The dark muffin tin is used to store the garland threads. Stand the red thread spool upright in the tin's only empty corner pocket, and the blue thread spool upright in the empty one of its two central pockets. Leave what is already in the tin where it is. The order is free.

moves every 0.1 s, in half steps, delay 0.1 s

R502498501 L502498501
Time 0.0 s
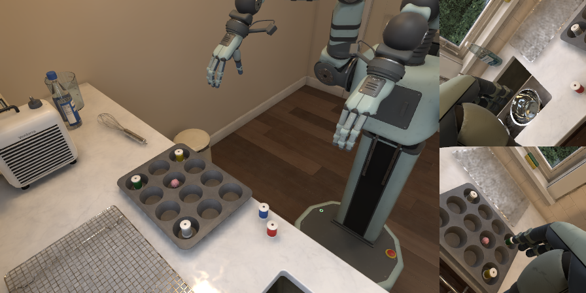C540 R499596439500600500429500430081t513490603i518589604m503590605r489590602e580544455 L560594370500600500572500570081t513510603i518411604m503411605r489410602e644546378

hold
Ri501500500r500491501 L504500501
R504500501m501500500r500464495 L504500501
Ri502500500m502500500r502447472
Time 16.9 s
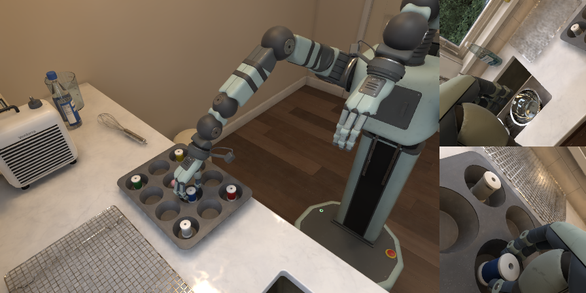C540 R468660390500600500423500436027t513520604i520559605m505559605r492534556e534576447 L560594370500600500572500570081t513510603i518411604m503411605r489410602e644546378

Rm500502500
hold
R503494499t500498500i500501500m500503501
R503472499t500495500i500505500m500507501
R506444502t500492500i500508500m500509500
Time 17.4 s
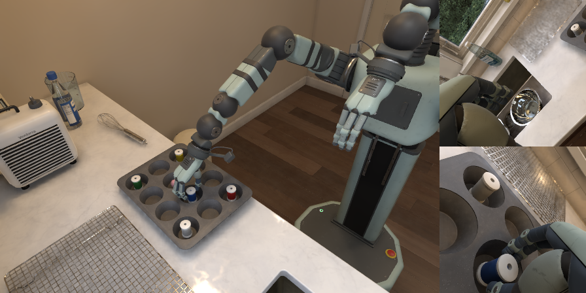C540 R468659390500600500423500436032t513517604i520561605m505562605r492534556e534576447 L560594370500600500572500570081t513510603i518411604m503411605r489410602e644546378

R515418510t500490500i500510500m500509500
R528406516t500489500i500511500m500509500
R544408527t500488500i500511500m500510500
R556424535t500488500i500511500m500511500
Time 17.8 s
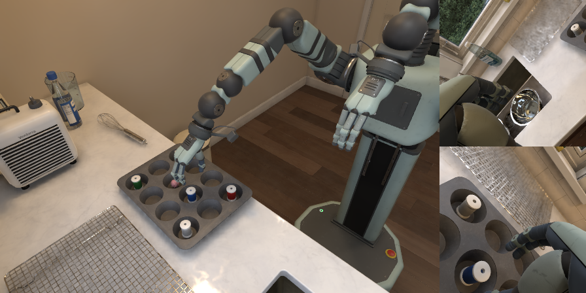C540 R472641392500600500423500436055t512506605i520574606m505574605r492534556e540566451 L560594370500600500572500570081t513510603i518411604m503411605r489410602e644546378

R556440535t500489500i500508500m500511500
R548460529t500490499i500508500m500511500
R528480516i500507499
R511494505
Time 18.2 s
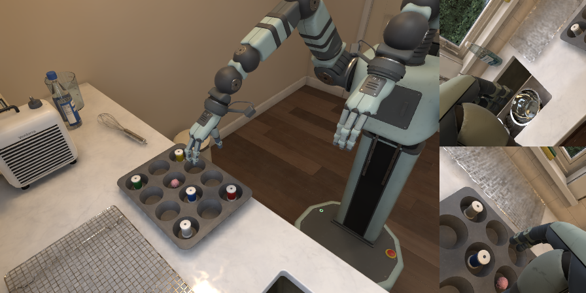C540 R483630399500600500423500436081t512492604i520586605m505588606r492534556e550554460 L560594370500600500572500570081t513510603i518411604m503411605r489410602e644546378

hold
R500498500
hold
hold
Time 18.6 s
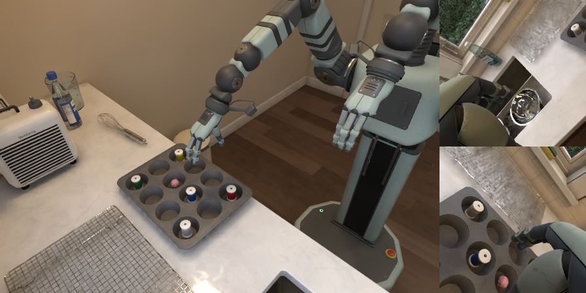C540 R483630399500600500423500436081t512490603i520589604m505590606r492534556e551553460 L560594370500600500572500570081t513510603i518411604m503411605r489410602e644546378

hold
hold
hold
hold
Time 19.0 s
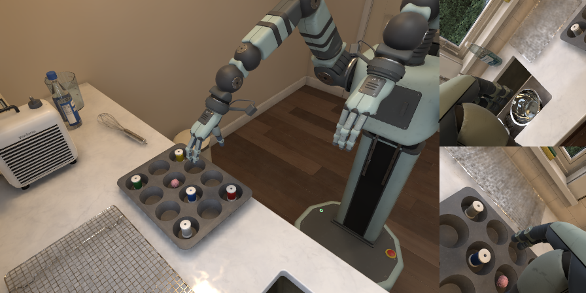C540 R483630400500600500423500436081t512490603i520589604m505590606r492534556e551553460 L560594370500600500572500570081t513510603i518411604m503411605r489410602e644546378

hold
hold
hold
hold
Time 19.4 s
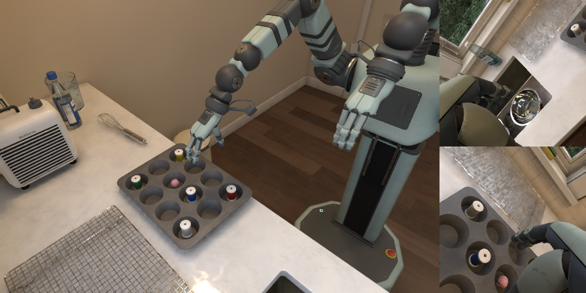C540 R483630400500600500423500436081t512490603i520589604m505590606r492534556e551553460 L560594370500600500572500570081t513510603i518411604m503411605r489410602e644546378

hold
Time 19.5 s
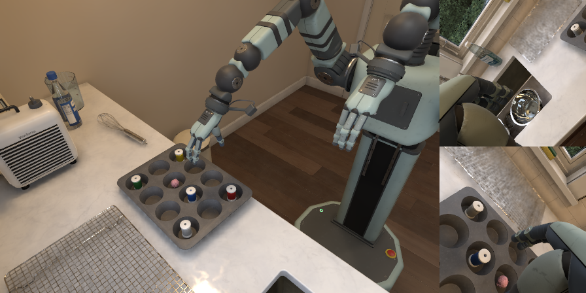C540 R483630400500600500423500436081t512490603i520589604m505590606r492534556e551553460 L560594370500600500572500570081t513510603i518411604m503411605r489410602e644546378

hold
hold
hold
hold
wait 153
done
